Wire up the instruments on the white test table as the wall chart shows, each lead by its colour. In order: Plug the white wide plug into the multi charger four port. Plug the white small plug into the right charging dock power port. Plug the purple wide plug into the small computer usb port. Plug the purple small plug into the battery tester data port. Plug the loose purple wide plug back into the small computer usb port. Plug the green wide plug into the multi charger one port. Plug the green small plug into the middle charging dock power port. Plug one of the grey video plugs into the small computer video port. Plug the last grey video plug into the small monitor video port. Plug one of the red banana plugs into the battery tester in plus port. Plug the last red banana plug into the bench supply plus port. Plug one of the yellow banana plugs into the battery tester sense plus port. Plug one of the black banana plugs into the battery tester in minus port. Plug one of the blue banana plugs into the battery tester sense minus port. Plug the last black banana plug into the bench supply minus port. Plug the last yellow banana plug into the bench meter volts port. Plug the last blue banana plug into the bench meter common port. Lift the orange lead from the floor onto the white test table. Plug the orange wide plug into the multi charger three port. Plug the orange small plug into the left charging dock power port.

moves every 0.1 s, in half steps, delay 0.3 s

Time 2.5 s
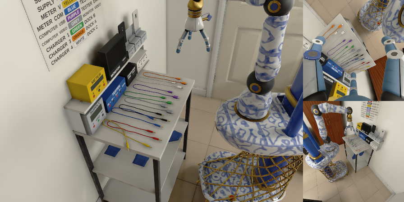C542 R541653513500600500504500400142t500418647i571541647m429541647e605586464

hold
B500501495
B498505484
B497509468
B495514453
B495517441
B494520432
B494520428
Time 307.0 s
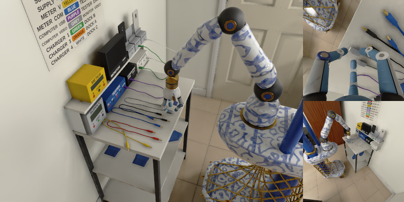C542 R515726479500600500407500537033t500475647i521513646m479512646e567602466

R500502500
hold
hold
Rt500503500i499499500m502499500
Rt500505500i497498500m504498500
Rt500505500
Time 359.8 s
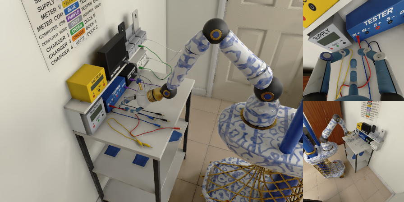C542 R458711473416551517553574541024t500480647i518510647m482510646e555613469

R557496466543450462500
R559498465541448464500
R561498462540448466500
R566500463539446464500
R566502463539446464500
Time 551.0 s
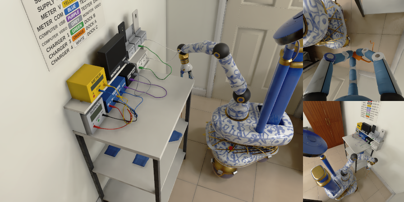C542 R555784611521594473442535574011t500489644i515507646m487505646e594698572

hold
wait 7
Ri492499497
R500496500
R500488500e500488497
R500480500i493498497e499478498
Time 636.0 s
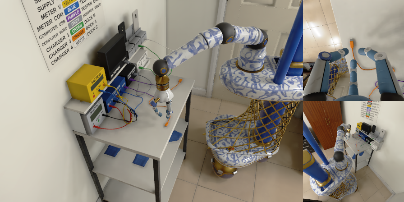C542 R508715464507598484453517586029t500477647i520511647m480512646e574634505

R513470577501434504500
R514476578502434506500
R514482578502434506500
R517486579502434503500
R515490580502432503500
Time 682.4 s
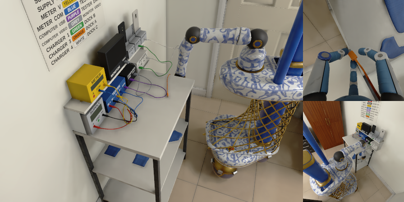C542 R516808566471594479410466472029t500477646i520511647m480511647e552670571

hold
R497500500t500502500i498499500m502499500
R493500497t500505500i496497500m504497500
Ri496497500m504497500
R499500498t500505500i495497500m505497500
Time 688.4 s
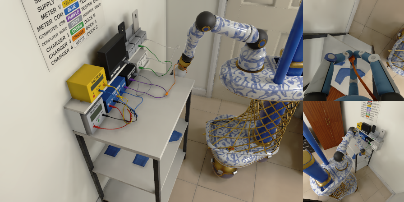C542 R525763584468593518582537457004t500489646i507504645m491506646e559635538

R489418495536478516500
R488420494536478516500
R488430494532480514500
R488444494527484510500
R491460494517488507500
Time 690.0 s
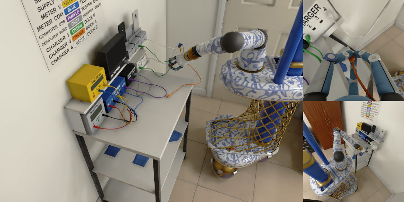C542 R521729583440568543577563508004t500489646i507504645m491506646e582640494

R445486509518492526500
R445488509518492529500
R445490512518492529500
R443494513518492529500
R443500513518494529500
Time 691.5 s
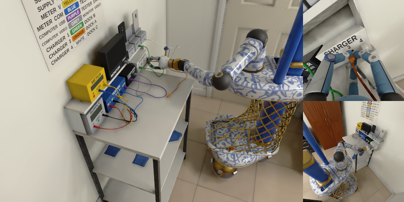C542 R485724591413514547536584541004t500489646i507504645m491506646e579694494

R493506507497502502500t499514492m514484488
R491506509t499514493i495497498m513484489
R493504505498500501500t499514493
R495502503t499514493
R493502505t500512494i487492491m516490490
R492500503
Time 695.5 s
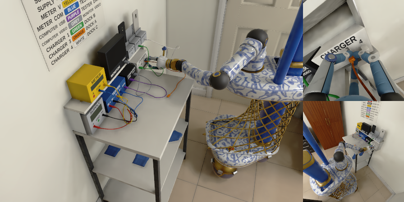C542 R482726593413513547534585539002t500490646i506503645m493508646e576695497

R497498500499508496500
R497500500498510494500t500505498m506493496
R496500501495512493500i496497498
R496500501495514493500
R496500501495514493500i496498498
R496500501497514492500
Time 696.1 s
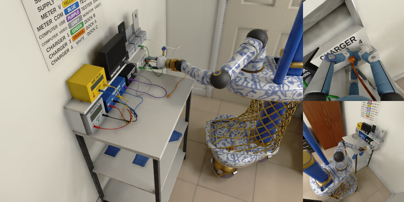C542 R482725593416516552539585536003t500489646i506504645m492508646e577692496

R496500501497514492500
R496500501495514493500
R497500500495514493500t500505498
R497500500497512492500
hold
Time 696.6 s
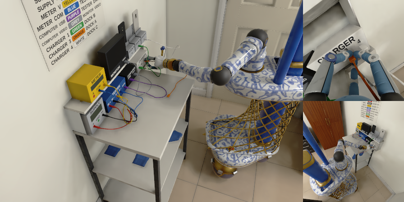C542 R482725593423522560546584529003t500489646i507504645m492508646e576685494

hold
hold
hold
R498498501
R500496503t500508496i492495495m510492494
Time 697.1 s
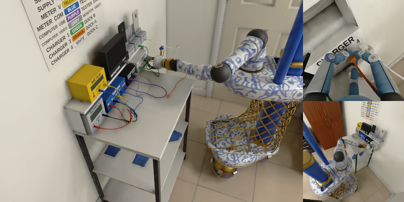C542 R482725593429527565553582523003t500489646i507504645m492507646e575681494

Rt500512494i487492492m515489490
R497500502i487493491
R495500503
R493500505t500512493
hold
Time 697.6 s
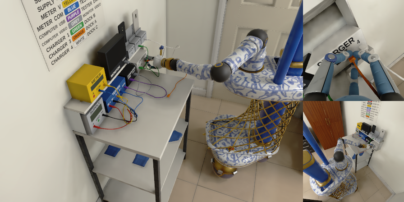C542 R482725593429527565553582523002t500489646i506503645m493507646e575680494

hold
Rt500511494i488493492m513487490
hold
Rt500510495i489494493m512487491
R495502503t500508496i491495494m510488493
R495504503t500507497i492495496m508489494
Ri493496496m507489494
R495506503t500507497i494497496m507490495
Rt500506497i494497496m506490495
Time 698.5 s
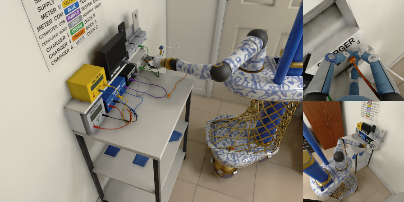C542 R481724593429527565553582523002t500490645i506503644m494508646e575680494

R495506503
R496508501i494497497
Rm505491496
Ri495497498
hold
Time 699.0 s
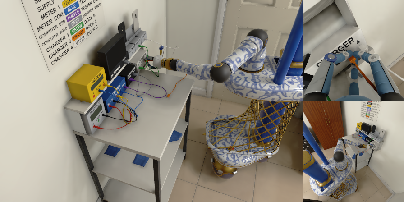C542 R482725593429527565553582523002t500489646i506503644m493507646e575681494

Rm506491495
Rt500506498
Rt500509497i492495495m510489493
Rt500517491i482489486m520484484
R494504502t500526483i472484474m530478471
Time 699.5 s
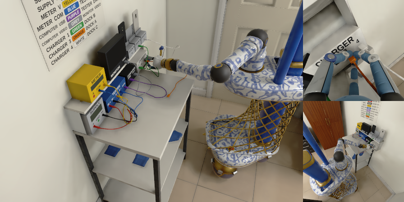C542 R482725593429527566552582523003t500489646i506503645m492507646e575682494

R493504505t500527481i472483473m531477469
R492506506t500526482i473484474
R487506506t500525483i474484475
R484506509
hold
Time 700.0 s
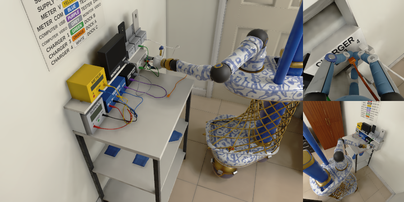C542 R481725593429527565552582523000t500491645i504503644m493508645e575682494

hold
hold
R486506505500502503500i473483474m530475470
R485506506502500506500
R485506506t500525483i472483473m531477470
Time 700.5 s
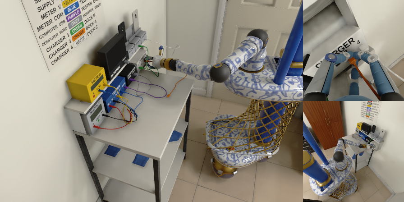C542 R481725594429527565552582523000t500492644i504503644m494508645e574682495

R486504508501500502500
hold
R486504508
hold
hold
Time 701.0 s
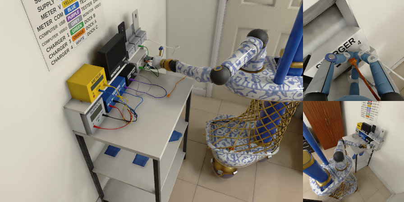C542 R480725594428524566549584524000t500493643i504503644m494510645e575686495

R491504504t500518489i478486481m525481479
R497502502t500506497i491495495m509492495
R498500501t500499500i500501500m500499500
R500500500t500499500i500501500m499500500
R500500497t500499500i500500499
R502500496t500499500
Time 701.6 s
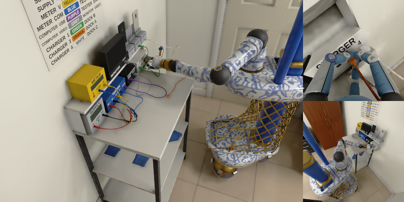C542 R480725594428524566549584524000t500493643i505503644m494511646e575686495

R507500495m501499499
R514500492
R521498488m501498498
R527496486
R533492481t500501499
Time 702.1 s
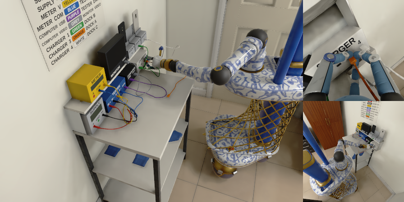C542 R480725593429524566550583524005t500490644i506505645m492512647e576685494

R539486475e529482472
R542480470t500499502i504502501m498498501e534474469
R546474468t500497503i505502502m496498501
R548466464t500496503i505502502m495496502
R545462463500502500500i504502501m495496501
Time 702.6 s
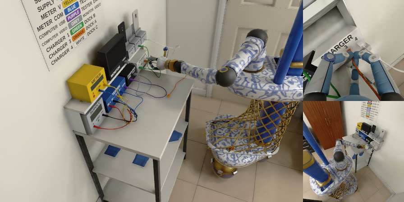C542 R488723589428524566550583524004t500491643i506504644m492511645e582683488

R530472476t500498501
hold
Rt500499500m501500500
Rm501501500
R500500500
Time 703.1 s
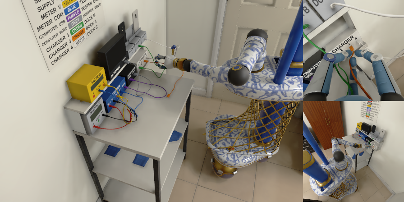C542 R499716581429524566550583524011t500487646i511507646m487507647e593675480

R497504502502496496500
R493506505503492490500
R490512510506488484500
R486518512508482477500
R483520514509478474500
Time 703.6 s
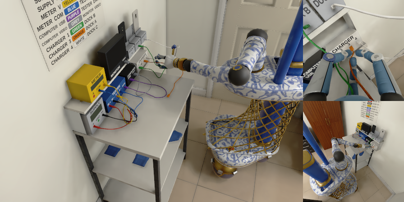C542 R499716581429524566550583524013t500486646i512507646m487507647e592675480

R483520517509476474500e450458537
R480520517509476471500e452456539
R479518515509478471500
R476516515509478474500
R475514517507480478500
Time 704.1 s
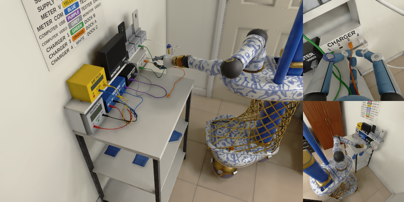C542 R496720583425533557559571537013t500486646i512508646m487507647e583667486

R476512515504488485500
R476508512
R481504508
R487502506
hold
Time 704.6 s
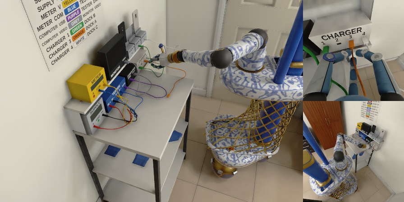C542 R489725587424546546565553555013t500486646i512508646m487507647e573661495

hold
R496500501t500501501m502499500
R491502501t500504500i497498500m505497499
Rt500505500m505497500
Rt500505500i497498500m505498499
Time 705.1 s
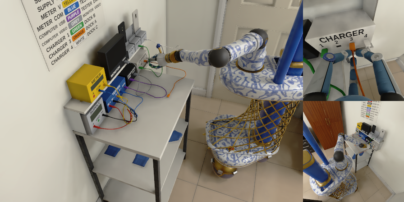C542 R486726588424546546565553555013t500486646i512508646m487507647e571661497

Rt500504500i501499500m505498500
Rt500499500m505498500
Rt500502498i495495497m503498498
Rt500505497i490493495m506496495
R499500506t500510495i485491492m510494492
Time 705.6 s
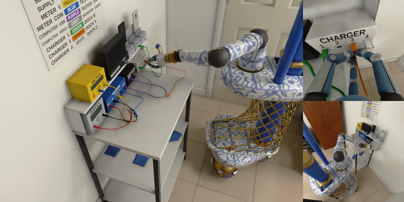C542 R485726588424546545565553555005t500492647i512509648m493504647e571661498

Rt500510496
Ri486491492m509494494
hold
hold
R496500505t500510495i484489491m510492493
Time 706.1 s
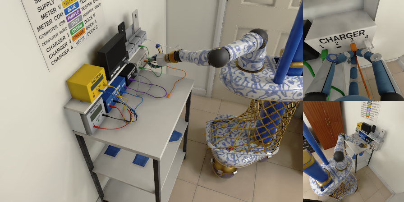C542 R485726588424546545565553555003t500492646i512509648m496504645e571662498

R495500506t500512493i481487488m513491491
R492502506t500512493
R490502507m513490490
R489502508
R489502508
hold
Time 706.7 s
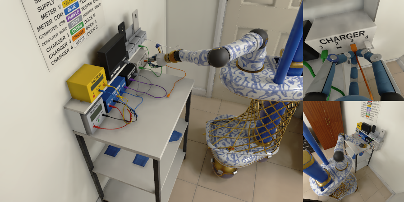C542 R485725589424546545565553555002t500493645i512510648m497505645e571662498

R490504507
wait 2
R487504509t500514492i478483484m515487487
R484504509t500515492i477482483m516487487
R483506510
R481506511
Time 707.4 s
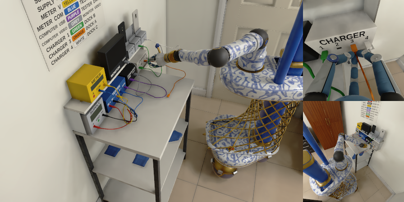C542 R484725589424546546565553555002t500494645i511511648m497505645e570661498

hold
hold
R487504509t500511493i479484485m514488489
R493504507t500501498i489490492m502495496
R498502504t500489501i502497497m489502501
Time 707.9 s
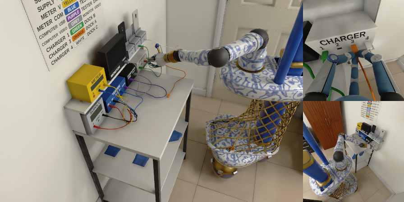C542 R484725589424546546565552555002t500495645i511512648m498506645e570662499

R502502503t500486502i506500499m485505502
R504500499t500485503i508500500m484506503
R509500496t500488502m491504502
R515498490t500497501i503500501m497501501
R520496486t500501500
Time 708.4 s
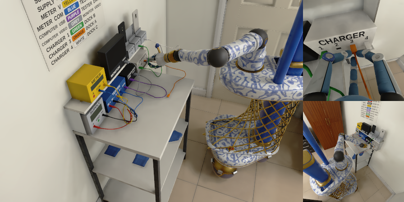C542 R484726589424546546565553555016t500484646i514510646m487508646e570662498

R525492480t500503500
R532490475i499500500e525482477
R540482470
R546476468
R552468466
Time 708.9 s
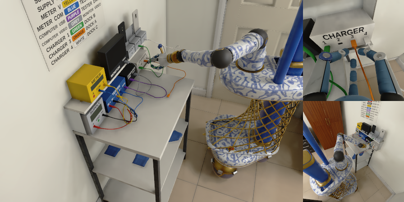C542 R489724585424546545565553555026t500479647i518511647m482510647e574661495

R555462466
R556460468
R554460469
R545464473
R535472480e547484479
